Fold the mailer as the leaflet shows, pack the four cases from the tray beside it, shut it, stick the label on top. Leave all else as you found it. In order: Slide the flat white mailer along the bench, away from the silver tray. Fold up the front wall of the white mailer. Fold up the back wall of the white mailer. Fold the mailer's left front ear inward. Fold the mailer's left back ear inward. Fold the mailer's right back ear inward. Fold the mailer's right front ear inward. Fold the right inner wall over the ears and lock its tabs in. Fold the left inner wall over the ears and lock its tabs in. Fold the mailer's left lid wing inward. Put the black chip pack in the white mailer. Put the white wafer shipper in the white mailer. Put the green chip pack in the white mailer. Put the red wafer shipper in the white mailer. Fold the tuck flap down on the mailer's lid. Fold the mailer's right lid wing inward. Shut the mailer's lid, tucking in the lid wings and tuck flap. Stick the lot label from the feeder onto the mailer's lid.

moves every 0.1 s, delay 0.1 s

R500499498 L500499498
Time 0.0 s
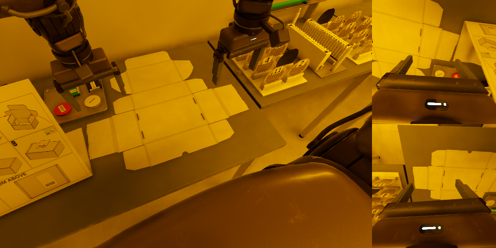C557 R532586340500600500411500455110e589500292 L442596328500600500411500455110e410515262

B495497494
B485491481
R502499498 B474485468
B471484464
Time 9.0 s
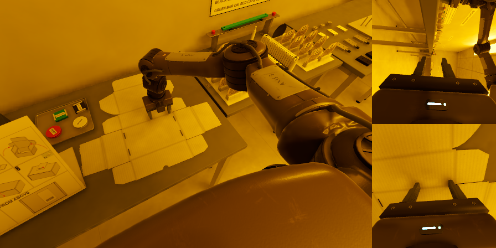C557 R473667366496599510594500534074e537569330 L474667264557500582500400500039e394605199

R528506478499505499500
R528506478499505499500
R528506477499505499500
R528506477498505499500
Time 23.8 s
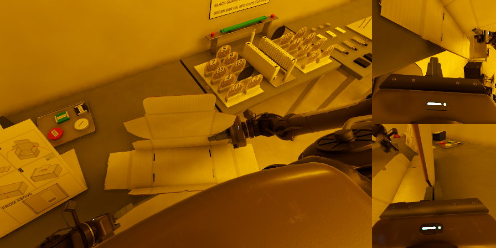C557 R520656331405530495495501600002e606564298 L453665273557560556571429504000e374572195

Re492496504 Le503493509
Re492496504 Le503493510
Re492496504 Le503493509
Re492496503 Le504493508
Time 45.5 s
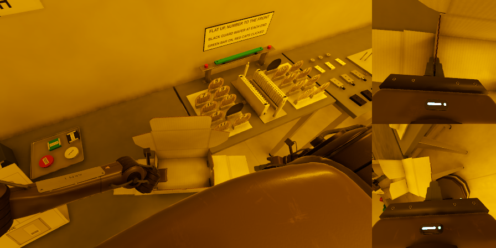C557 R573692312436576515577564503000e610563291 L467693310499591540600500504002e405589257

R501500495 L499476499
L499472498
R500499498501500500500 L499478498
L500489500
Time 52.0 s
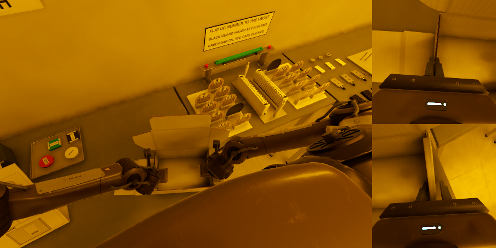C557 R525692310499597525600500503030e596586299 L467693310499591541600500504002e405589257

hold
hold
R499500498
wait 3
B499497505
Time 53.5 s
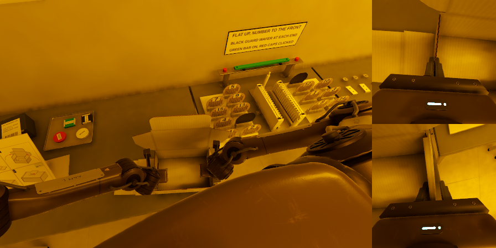C557 R523693310499597524600501503030e593587299 L466693310498591541600500504002e402589257

hold
hold
hold
hold
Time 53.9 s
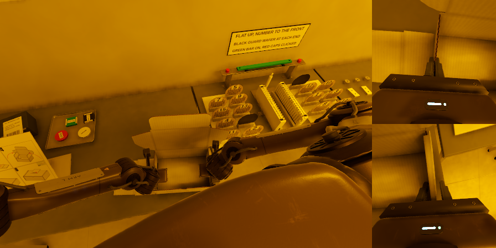C557 R525692310499597525600500503030e597586299 L468693310499591541600499505002e406589257

hold
hold
R498499499
hold
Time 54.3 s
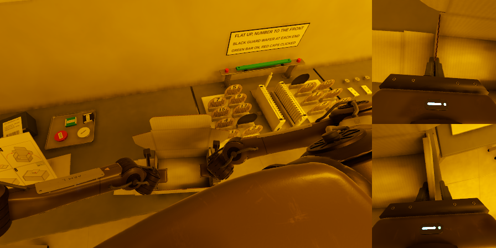C557 R525692310499597524600500503030e596586299 L467693310499591541600500504002e405589257

R500499499500500500470 L499499499500500500500
hold
L500499499
hold
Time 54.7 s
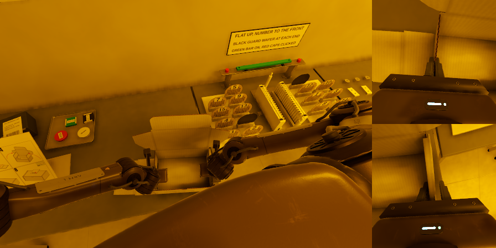C557 R525692310499597524600500503013e596586299 L467693310498591541600500504002e405589257

hold
hold
L499499499500500500532
R500500499
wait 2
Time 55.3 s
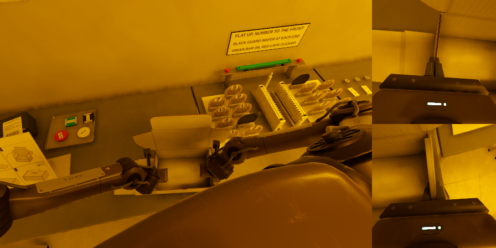C557 R525692310499597524600500503009e596586299 L467693310498591541600500504003e406589257

hold
hold
L500499499
hold
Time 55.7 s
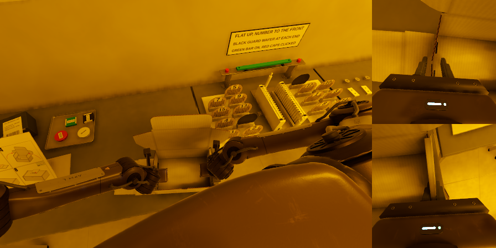C557 R525692310499597524600500503009e596586299 L467693310498591541600500504034e405589257

L500498499
hold
L500498498
L500488494
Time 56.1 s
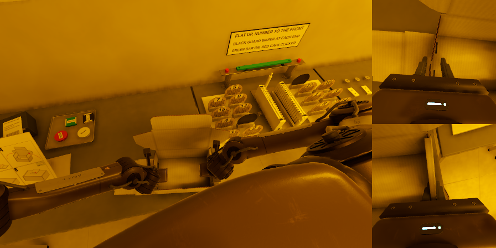C557 R525692310499597524600500503009e596586299 L467692310498591541600500504034e405589257

L500474488
L499463483500500499500
L496456480500500498484
L482465488497500492500
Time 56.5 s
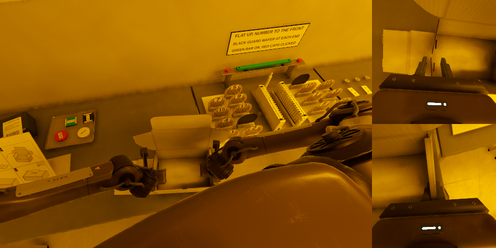C557 R525692310499597524600500503009e596586299 L467677304500591541600498504034e397584253

L465484501494501484475
L454499508494502479500
L449508508494502477490
L449515503494502477500
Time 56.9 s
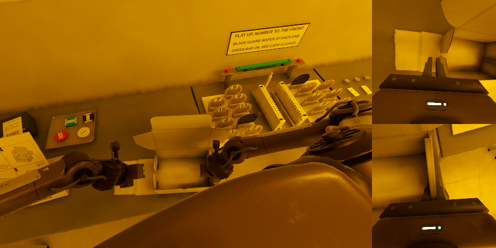C557 R525692310499597524600500503009e596586299 L449675306527591531595470504005e382576238

L450521499495503478495
L452524497496504479500
L453524496496503480500
L461524496497502484500
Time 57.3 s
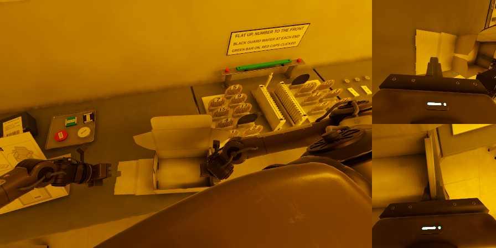C557 R525692310499597524600500503009e596586299 L427685306556580523581442503000e381579233

L472525497498501491500
L485518498
L495507499
L499500499500500500500
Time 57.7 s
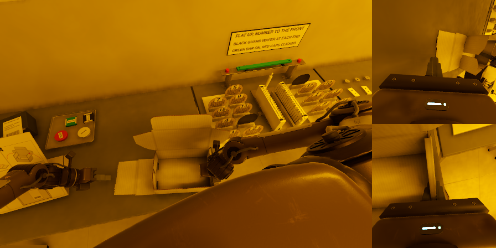C557 R525692310499597524600500503009e596586299 L419693306563575520576436503000e386584237

hold
hold
L501500499
hold
hold
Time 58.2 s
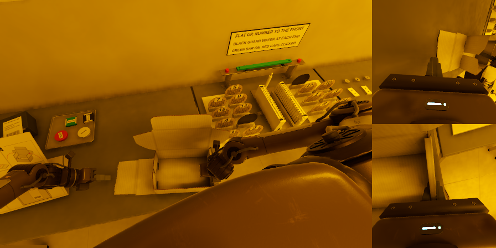C557 R525692310499597524600500503009e596586299 L419693306563575520576435504000e386584238

R501499500 L501500499
L501500499
hold
L501499499
hold
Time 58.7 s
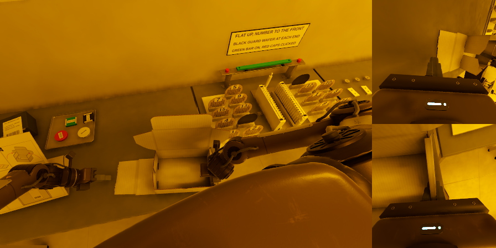C557 R525692310499597524600500503009e596586299 L419693306563575520576435504000e386584238

R501497499
R501488499 L500498500
R500479499 L501498500500501500500
R500476499 L501498500
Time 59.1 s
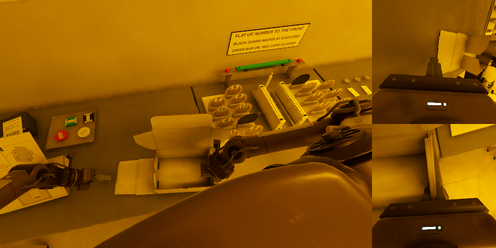C557 R526689310499597524600500503009e598584299 L419693306563575520576435503000e386584238

R500478499
R500486499
L504499499
L518499500
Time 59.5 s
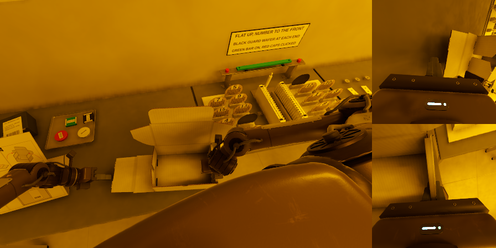C557 R526681310500597524600500503009e599582299 L419693306563575520576435503000e386584238

L530495501501500501500
L528480501502499503500
R500500499 L521465500502498505526
R494504498 L523459499503498507500
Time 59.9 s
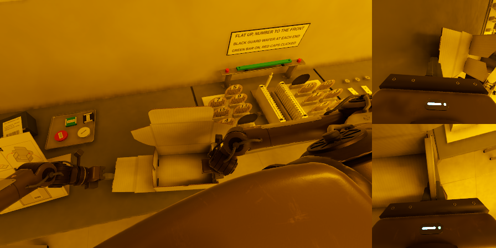C557 R527682310502597524600497503009e598583299 L429687307560577522579438503000e382580233

R495510498 L523462499503498511540e488479491
R497516499 L525466500501499514540e494481503
R499519499 L529470501500499516540e500486513
R500517499 L534477502500500516540e506490523
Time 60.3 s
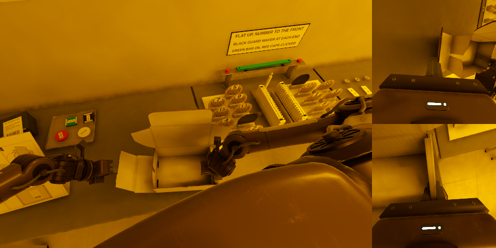C557 R526688310500597524600500503009e597585299 L439671307544586526588453503000e378572233

R500512499 L537483502499500516540
R500506499 L539490501499500515540
L541496501499500515538
L540504501499500515500
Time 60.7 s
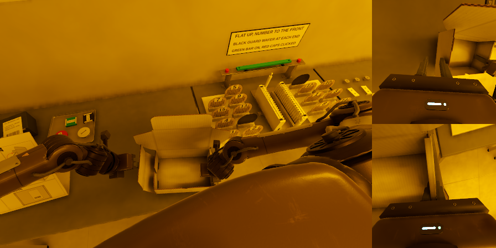C557 R525693310499597524600500503009e596586299 L455665308523594525597475504043e387571249

R500499499 L537511501499500515500
L531522500499500514500
L525531500499500511500
L514538499
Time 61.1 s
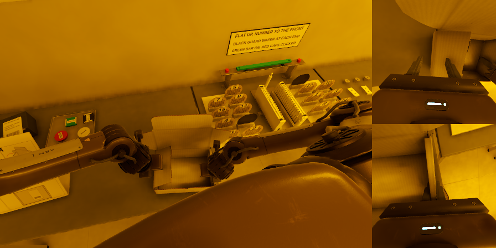C557 R526693310499597524600500503009e596586299 L470672308502597524600497504059e407578264

L503543498500500501494
L496545498
L494540498e511515498
L496524498
